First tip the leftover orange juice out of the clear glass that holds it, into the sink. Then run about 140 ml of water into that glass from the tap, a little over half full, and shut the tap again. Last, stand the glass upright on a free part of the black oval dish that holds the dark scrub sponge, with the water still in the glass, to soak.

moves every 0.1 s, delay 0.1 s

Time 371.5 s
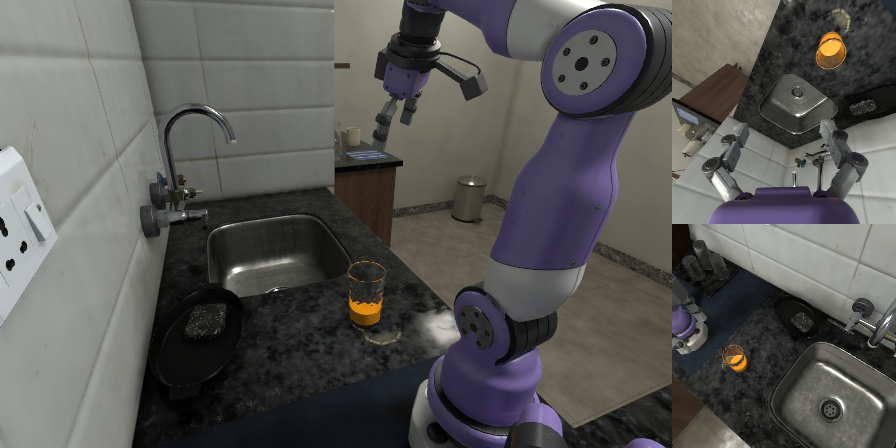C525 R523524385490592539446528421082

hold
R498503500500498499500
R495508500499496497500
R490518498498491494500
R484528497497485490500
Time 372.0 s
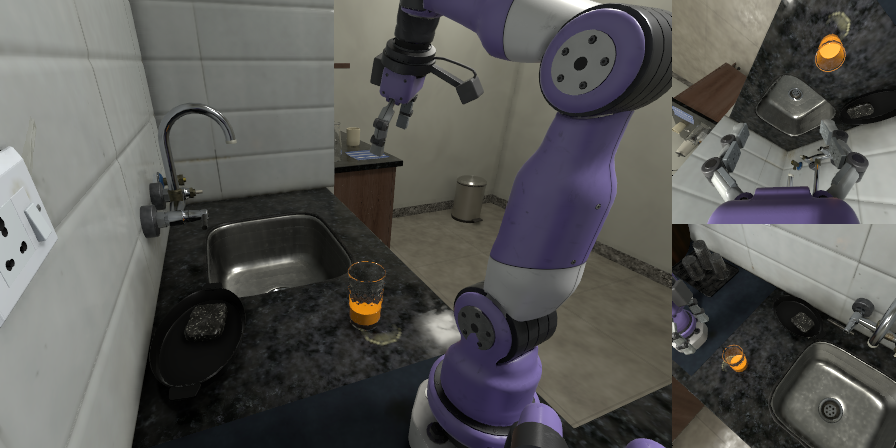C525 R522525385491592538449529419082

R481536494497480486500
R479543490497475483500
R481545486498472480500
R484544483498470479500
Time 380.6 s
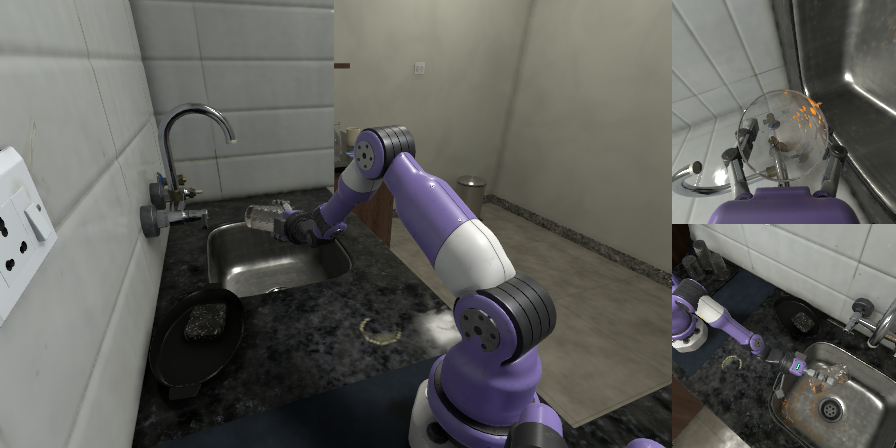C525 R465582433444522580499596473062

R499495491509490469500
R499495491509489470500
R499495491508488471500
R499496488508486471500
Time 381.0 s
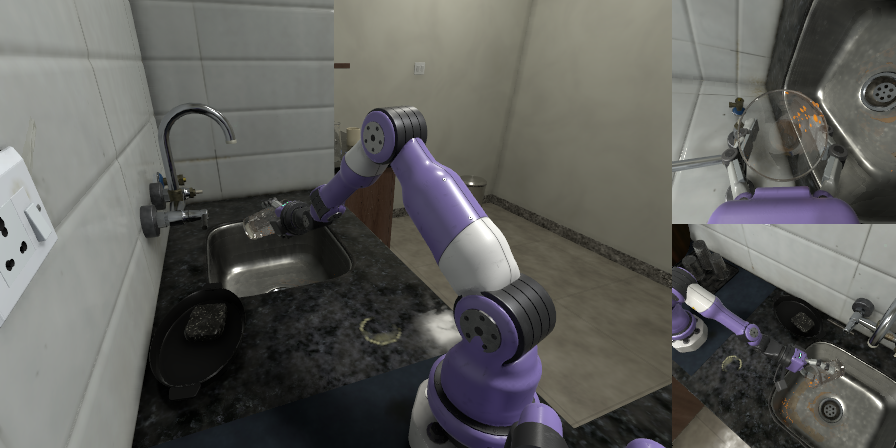C525 R465580429446535576541590488062

R499497484508484472500
R499498477508483473500
R499499470507482475500
R499501464507480477500
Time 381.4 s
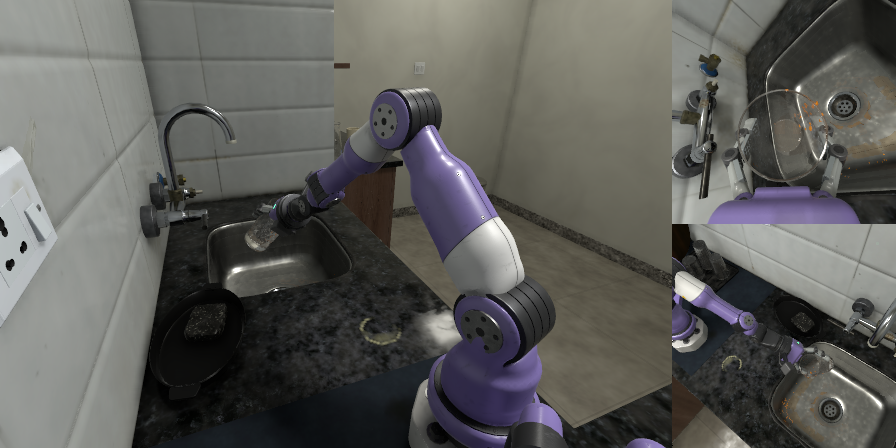C525 R464579420447551568578560515062

R500503460507479477500
R502503458507478478500
R503503458506477479500
R505504460506477480500
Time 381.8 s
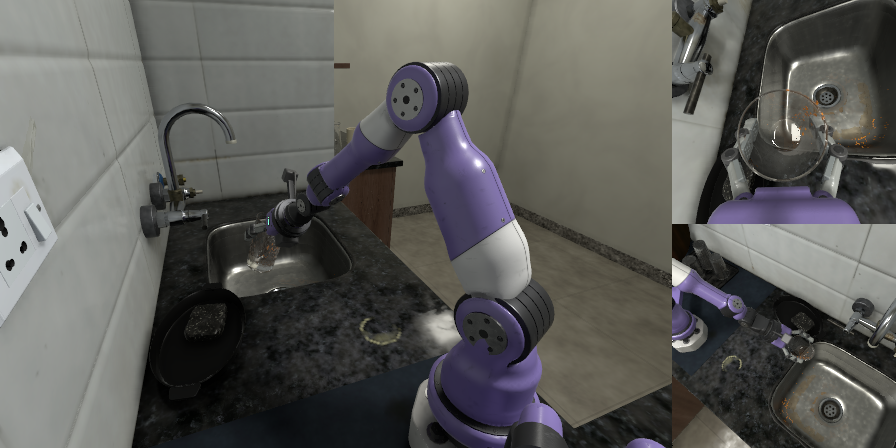C525 R465579405447561558584532543062

R506505463506478481500
R506512470505482485500
R504519479503487490500
R502522489501493495500
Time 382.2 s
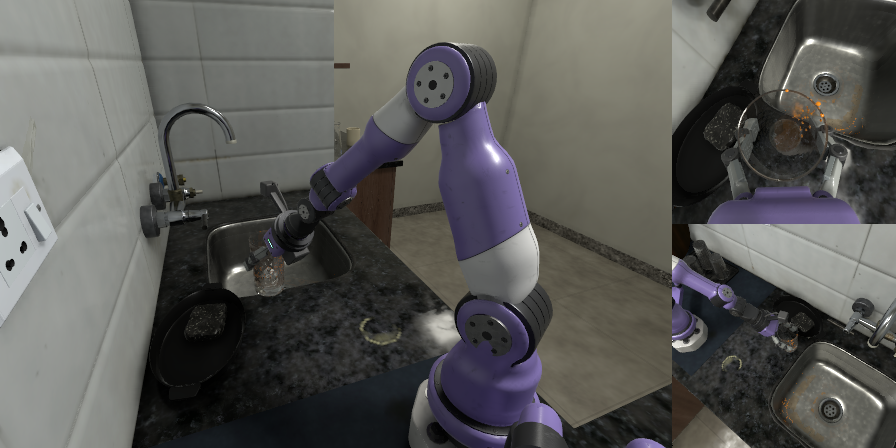C525 R468584388449572547570502572062

R501520496
R501515500
R500510501500500500520
R500505500
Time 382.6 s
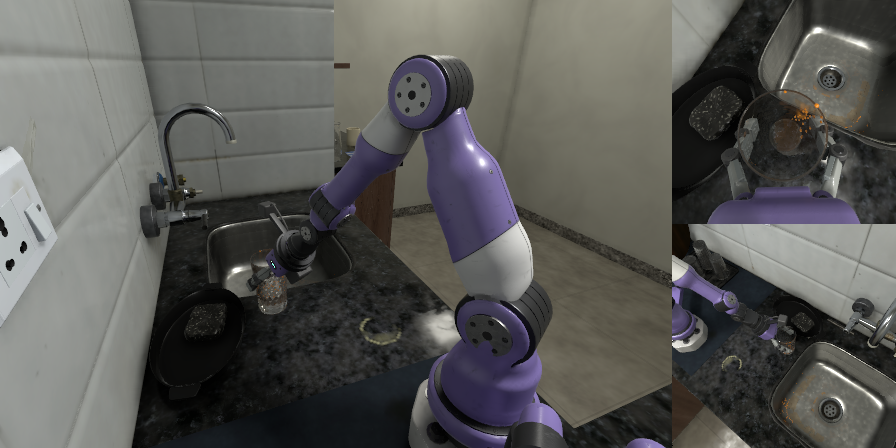C525 R468591386449573545567500575062

hold
hold
hold
hold
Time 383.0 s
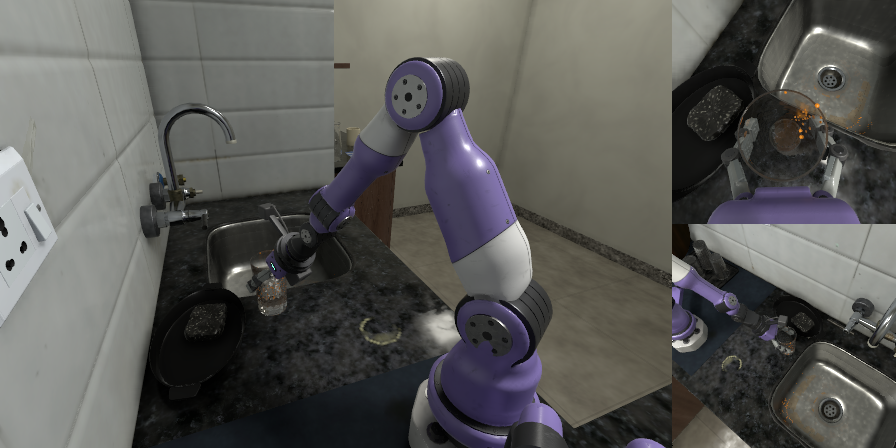C525 R468592386449573546567500575062

hold
hold
hold
hold
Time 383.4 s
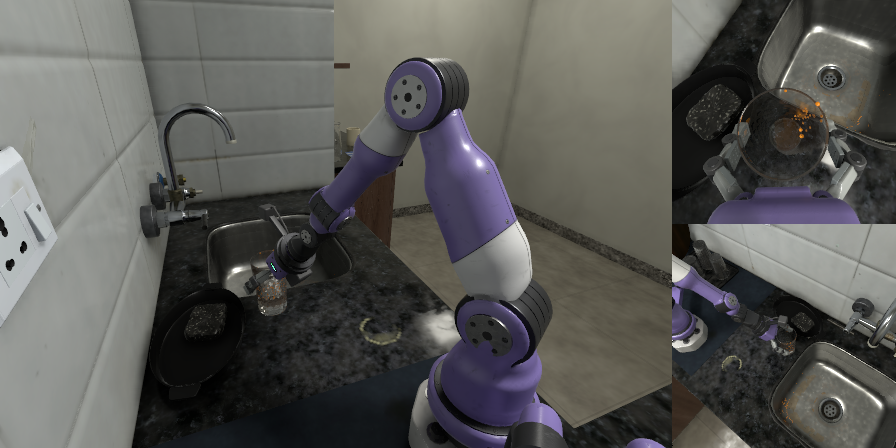C525 R468592386449573545567500575082

hold
hold
R499494500
R499486500
